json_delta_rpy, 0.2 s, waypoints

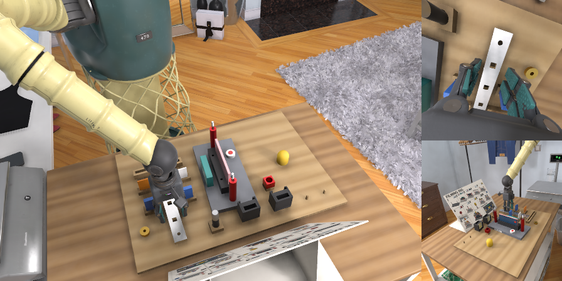R 731 -216 57, 0 0 -100, -26 -97 0, 52. Base. Camera 1249 -379 894, -59 35 -73, 55 83 -4

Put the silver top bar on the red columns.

{"arm": {"position": {"x": -0.3, "y": 1.6, "z": -2.3}, "rotation": {"roll": -0.2, "pitch": -0.2, "yaw": 0.0}}, "base": {"forward": -0.2, "left": 0.0, "turn_left": 0.0}}
